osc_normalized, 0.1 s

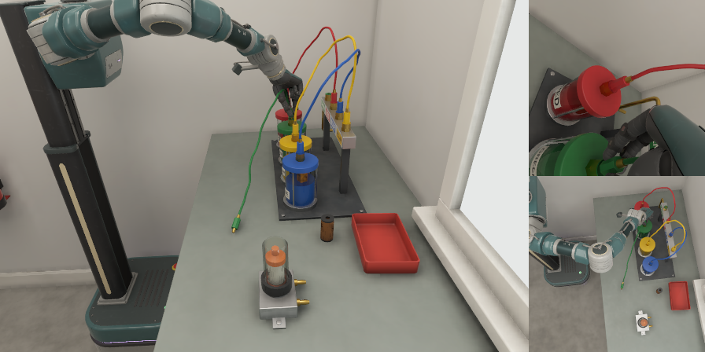R 625 -24 980, 24 -20 -95, 42 90 -9, 5, tips 12 34 123, 24 56 125, 5 51 123, -10 43 56, -22 42 51. Base. Camera 539 -1080 1356, 0 87 -49, 100 -2 -5

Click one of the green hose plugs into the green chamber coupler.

[0.000, -0.003, 0.000, -0.036, -0.107, 0.001, 1.00, -0.003, -0.010, 0.002, 0.000, 0.000, 0.000, 0.003, 0.007, 0.007, 0.000, 0.000, 0.000, 0.000, 0.000, 0.000, 0.000, 0.000, 0.000]
